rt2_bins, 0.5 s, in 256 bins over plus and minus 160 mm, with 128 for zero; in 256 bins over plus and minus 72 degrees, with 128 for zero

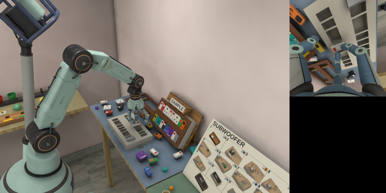R 441 120 884, -1 0 -100, -68 73 0, 48, tips 0 -62 146, 15 9 147, -16 9 147. Base. Camera 60 -991 1735, 31 80 -51, 93 -38 -2

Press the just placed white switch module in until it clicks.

0 130 128 104 127 128 112 167 128 128 128 129 128 128 128 128 128 128 128 128
